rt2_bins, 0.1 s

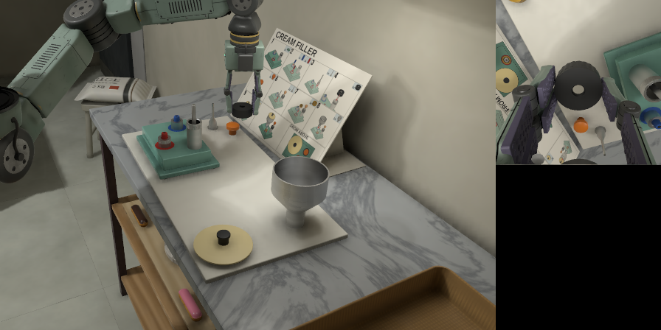R 745 -121 193, 1 -1 -100, -82 57 -1, 47. Camera 79 -909 664, 56 64 -53, 77 -64 5

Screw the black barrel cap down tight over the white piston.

0 117 141 133 129 128 157 165
